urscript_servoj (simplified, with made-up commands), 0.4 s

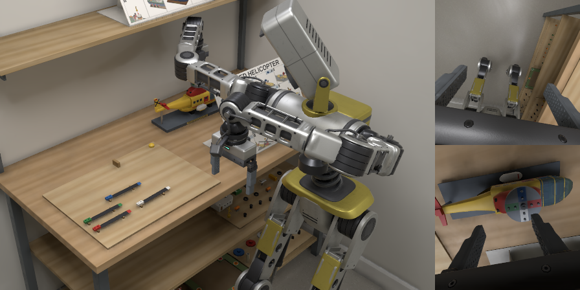R joints 113 80 62 61 90 97 -51, -138 -710 186, 0 0 -100, -100 1 0, 66. L joints 119 13 -90 85 117 -98 74, 402 2 322, 0 0 -100, 0 -100 0, 110. Torso joints 384. Base. Camera 1305 817 1200, -61 -59 -54, -70 71 2
right: servoj([1.9691, 1.4039, 1.0740, 1.0622, 1.5661, 1.6901, -0.8973])
right: rq_move(103)
left: servoj([2.0709, 0.2268, -1.5706, 1.4863, 2.0499, -1.7186, 1.2964])
left: rq_move(0)
set_torso([0.384])
set_base([0.000, 0.000, 0.0000])

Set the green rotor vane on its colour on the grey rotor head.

right: servoj([1.9246, 0.9939, 1.3154, 1.4847, 1.3769, 1.5402, -1.1448])
